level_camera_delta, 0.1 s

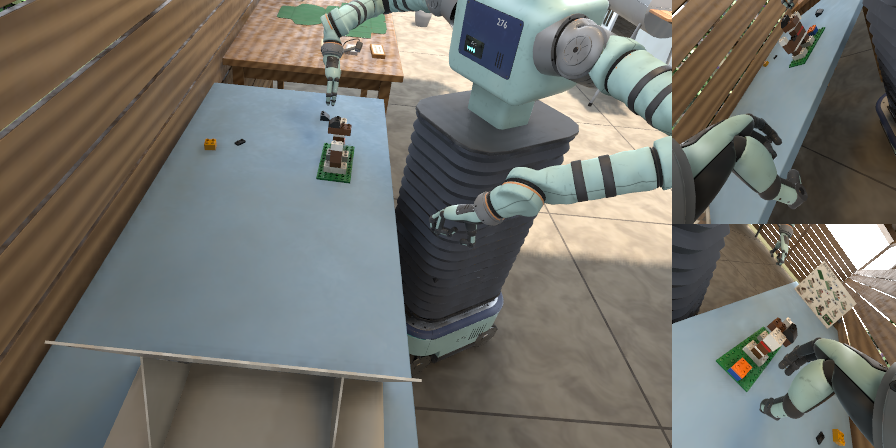R 37 564 1239, 0 100 -1, -6 -1 -100, 45, tips 12 10 104, 18 68 105, 4 68 105. L 295 615 696, 0 100 0, 88 0 -47, 26, tips 14 -13 91, 13 -66 91, 5 -36 62. Base. Camera 1448, 6 65 76, 100 -9 0

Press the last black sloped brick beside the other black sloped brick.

R497530545501498500501t500500500i500500500m500500500 L500500500500500500501t500500500i500500500m500500499 B500500500
